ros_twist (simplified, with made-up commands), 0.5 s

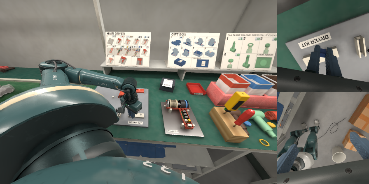R 281 -308 374, 0 0 -100, 0 -100 0, 110. L 289 334 76, 0 0 -100, -15 99 0, 13. Base. Head 47 39. Camera 88 63 521, 53 57 -63, 73 -68 0

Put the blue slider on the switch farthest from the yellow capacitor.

right_twist: {linear: {x: 0.000, y: 0.000, z: 0.000}, angular: {x: 0.00, y: 0.00, z: 0.00}}
right_gripper: {position: 0.110}
left_twist: {linear: {x: 0.072, y: -0.052, z: 0.122}, angular: {x: 0.00, y: 0.01, z: -0.25}}
left_gripper: {position: 0.000}
cmd_vel: {linear: {x: 0.000, y: 0.000}, angular: {z: 0.000}}
head: {pan: 0.00, tilt: 0.00}
